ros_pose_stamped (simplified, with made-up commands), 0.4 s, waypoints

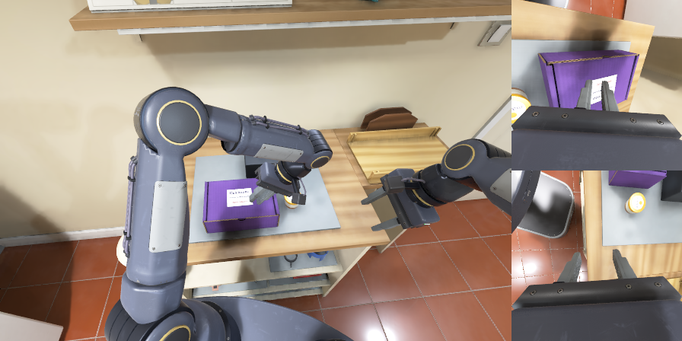R 383 -181 192, 9 34 -93, 89 39 23, 53. L 408 105 119, -18 54 -82, -26 78 57, 15. Base. Camera 48 18 662, 64 16 -75, 24 -97 0
right_pose: {position: {x: 0.3829, y: -0.1811, z: 0.1918}, orientation: {x: -0.526, y: -0.831, z: -0.172, w: 0.053}}
right_gripper: {position: 0.0532}
left_pose: {position: {x: 0.4076, y: 0.1046, z: 0.1192}, orientation: {x: 0.152, y: -0.942, z: -0.297, w: 0.047}}
left_gripper: {position: 0.0150}
base: {forward: 0.0000, left: 0.0000, turn_left: 0.000}

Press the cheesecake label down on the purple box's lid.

right_pose: {position: {x: 0.3830, y: -0.1810, z: 0.1918}, orientation: {x: -0.526, y: -0.831, z: -0.172, w: 0.053}}
left_pose: {position: {x: 0.4071, y: 0.1069, z: 0.1186}, orientation: {x: 0.153, y: -0.948, z: -0.277, w: 0.042}}
base: {forward: 0.0000, left: 0.0001, turn_left: 0.000}
